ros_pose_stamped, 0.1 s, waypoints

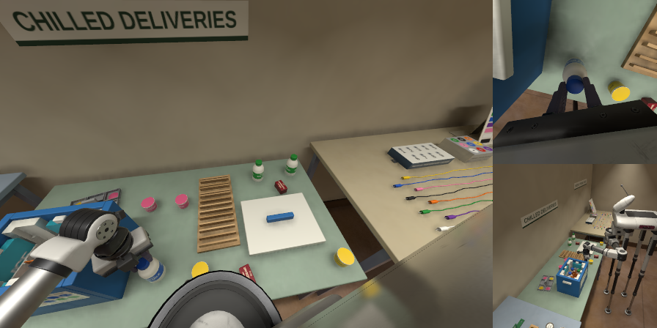R 496 193 124, -1 0 -100, 30 -95 0, 31. Base. Camera 246 -32 659, 66 -28 -70, -39 -92 0
pose: {position: {x: 0.4956, y: 0.1926, z: 0.1236}, orientation: {x: -0.989, y: -0.151, z: 0.005, w: 0.001}}
gripper: {position: 0.0306}
base: {forward: 0.0000, left: 0.0000, turn_left: 0.000}

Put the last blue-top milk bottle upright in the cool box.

pose: {position: {x: 0.4995, y: 0.2018, z: 0.2136}, orientation: {x: -0.989, y: -0.151, z: 0.005, w: 0.001}}
gripper: {position: 0.0214}
base: {forward: 0.0001, left: -0.0005, turn_left: 0.000}
